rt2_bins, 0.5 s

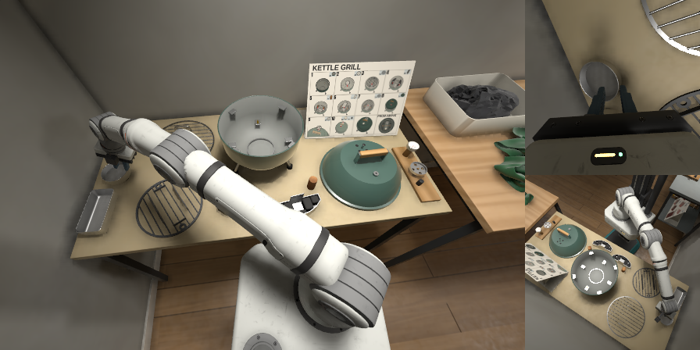R 445 716 805, 1 32 -95, 0 -95 -32, 26. Camera -7 154 1490, 54 3 -84, 6 -100 0

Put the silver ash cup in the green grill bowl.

0 128 127 96 128 128 128 194
